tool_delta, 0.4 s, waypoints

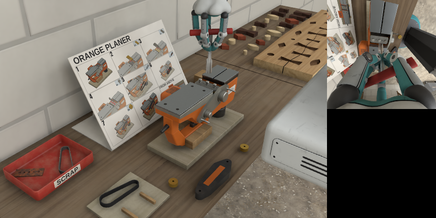R 131 405 960, 1 99 -13, 10 -13 -99, 4, tips 0 -9 146, 10 -3 147, 6 9 146, -5 8 147, -9 -3 147. Base. Camera 698, 0 54 84, 100 0 0

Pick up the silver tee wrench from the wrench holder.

R500497515500500500514t500520486i471508478m483477478r518474476l530510475 B500500500
